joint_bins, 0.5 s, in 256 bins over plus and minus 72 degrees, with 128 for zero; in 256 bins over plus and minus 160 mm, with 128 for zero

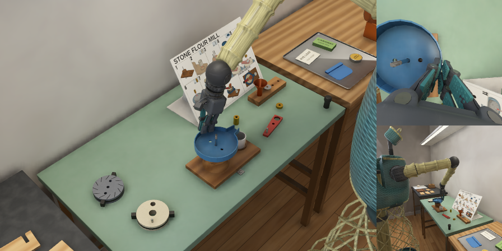R joints 104 22 49 106 88 42 19, 695 14 137, 10 17 -98, 89 -46 2, 6. Torso joints 833. Base. Camera 14 1030 1299, 44 -58 -69, -82 -58 -3

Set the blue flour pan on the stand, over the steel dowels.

126 127 127 127 126 127 129 0 128 128 128 128
